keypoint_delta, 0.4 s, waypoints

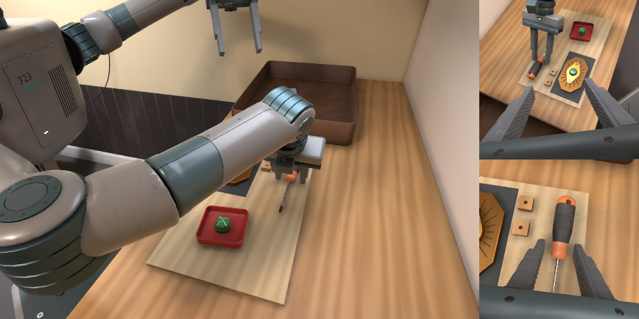R 110 430 536, 17 86 49, 95 0 -32, 46. L -3 190 735, 13 76 -63, -98 0 -21, 81. Base. Camera 1256, -1 58 81, 100 2 0

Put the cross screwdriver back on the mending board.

R499479500496500501504500499 L500500500
